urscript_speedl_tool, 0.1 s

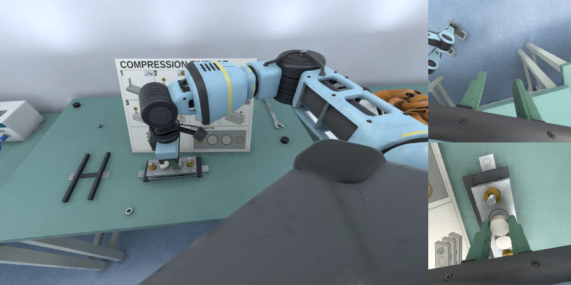R -115 412 274, -1 100 1, 10 1 -99, 26. L -430 302 -104, 0 100 1, -89 0 45, 41. Base. Head -34 50. Camera 472, 0 76 65, 100 0 0

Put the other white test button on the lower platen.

speedl(in_tool([0.000, 0.000, 0.000, 0.00, 0.00, 0.00]), a=5) # right
rq_move(252) # right
speedl(in_tool([0.000, 0.000, 0.000, 0.00, 0.00, 0.00]), a=5) # left
rq_move(160) # left
set_base([0.000, 0.000, 0.00])
set_head([0.00, 0.00])
